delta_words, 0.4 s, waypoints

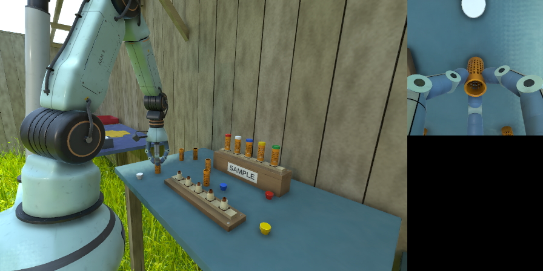R -190 289 752, 0 100 -1, -19 1 98, 18, tips 0 -17 146, 15 9 146, -14 8 146. Base. Camera 346, 1 22 97, 100 -2 0

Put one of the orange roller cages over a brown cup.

R right 30 up 39 near 29 close 15t500515492i481489489m520489488 B500500500
